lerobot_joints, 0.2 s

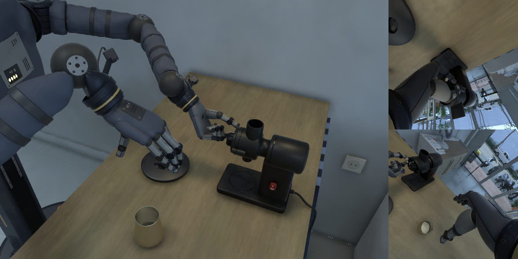R joints 77 53 -54 108 -119 92 -134, 569 -252 287, 0 0 -100, 100 0 0, 96, tips 15 -12 123, 21 106 124, 4 106 125, -13 107 122, -28 104 102. L joints 80 21 -94 81 34 -47 -106, 732 19 165, 97 -23 -1, 4 13 99, 8, tips 16 -30 124, 16 -62 126, 7 -44 66, -10 -41 59, -21 -40 54. Torso joints 731. Base. Camera 730 -697 717, -12 78 -61, 99 17 1
{"right_j1.pos": 76.9, "right_j2.pos": 52.6, "right_j3.pos": -54.4, "right_j4.pos": 108.0, "right_j5.pos": -118.7, "right_j6.pos": 91.6, "right_j7.pos": -134.3, "right_grip.pos": 100, "right_thumb_x.pos": 14.9, "right_thumb_y.pos": -12.1, "right_thumb_z.pos": 123.1, "right_index_x.pos": 21.1, "right_index_y.pos": 105.7, "right_index_z.pos": 124.2, "right_middle_x.pos": 4.0, "right_middle_y.pos": 106.3, "right_middle_z.pos": 125.3, "right_ring_x.pos": -12.5, "right_ring_y.pos": 106.7, "right_ring_z.pos": 121.6, "right_little_x.pos": -28.1, "right_little_y.pos": 104.4, "right_little_z.pos": 102.2, "left_j1.pos": 79.8, "left_j2.pos": 20.7, "left_j3.pos": -94.2, "left_j4.pos": 81.3, "left_j5.pos": 34.5, "left_j6.pos": -47.3, "left_j7.pos": -105.5, "left_grip.pos": 8, "left_thumb_x.pos": 16.4, "left_thumb_y.pos": -29.9, "left_thumb_z.pos": 124.4, "left_index_x.pos": 15.8, "left_index_y.pos": -62.4, "left_index_z.pos": 126.0, "left_middle_x.pos": 6.8, "left_middle_y.pos": -43.5, "left_middle_z.pos": 66.3, "left_ring_x.pos": -10.0, "left_ring_y.pos": -41.0, "left_ring_z.pos": 59.3, "left_little_x.pos": -21.4, "left_little_y.pos": -39.8, "left_little_z.pos": 54.0, "t1.pos": 731.1, "forward.pos": 0.0, "left.pos": 0.0, "turn_left.pos": 0.0}

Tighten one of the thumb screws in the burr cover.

{"right_j1.pos": 76.9, "right_j2.pos": 52.6, "right_j3.pos": -54.4, "right_j4.pos": 108.0, "right_j5.pos": -118.7, "right_j6.pos": 91.6, "right_j7.pos": -134.3, "right_grip.pos": 100, "right_thumb_x.pos": 14.9, "right_thumb_y.pos": -12.0, "right_thumb_z.pos": 123.1, "right_index_x.pos": 21.1, "right_index_y.pos": 105.6, "right_index_z.pos": 124.3, "right_middle_x.pos": 3.9, "right_middle_y.pos": 106.3, "right_middle_z.pos": 125.3, "right_ring_x.pos": -12.6, "right_ring_y.pos": 106.7, "right_ring_z.pos": 121.6, "right_little_x.pos": -28.2, "right_little_y.pos": 104.3, "right_little_z.pos": 102.2, "left_j1.pos": 74.4, "left_j2.pos": 25.8, "left_j3.pos": -87.2, "left_j4.pos": 81.2, "left_j5.pos": 42.2, "left_j6.pos": -31.4, "left_j7.pos": -101.4, "left_grip.pos": 8, "left_thumb_x.pos": 14.9, "left_thumb_y.pos": -30.6, "left_thumb_z.pos": 124.4, "left_index_x.pos": 15.5, "left_index_y.pos": -62.8, "left_index_z.pos": 125.9, "left_middle_x.pos": 6.8, "left_middle_y.pos": -43.5, "left_middle_z.pos": 69.3, "left_ring_x.pos": -10.0, "left_ring_y.pos": -40.0, "left_ring_z.pos": 64.3, "left_little_x.pos": -21.0, "left_little_y.pos": -39.2, "left_little_z.pos": 56.0, "t1.pos": 731.1, "forward.pos": 0.2, "left.pos": 0.0, "turn_left.pos": 0.0}
